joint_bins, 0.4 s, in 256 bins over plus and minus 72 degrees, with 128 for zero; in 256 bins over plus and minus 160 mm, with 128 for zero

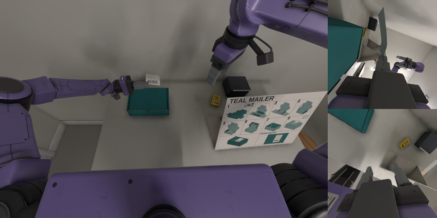R joints 134 54 69 115 -23 -115 55, 420 -199 352, 0 0 -100, 64 -77 0, 60. L joints 97 37 40 83 65 -74 -22, 536 73 174, 4 -100 -1, 14 0 99, 0. Torso joints 781. Base. Head -2 61. Camera 115 -2 679, 48 -2 -88, -4 -100 0

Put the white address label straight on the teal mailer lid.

129 86 121 137 101 132 158 135 132 139 122 147 124 132 117 0 128 128 128 128 128 128
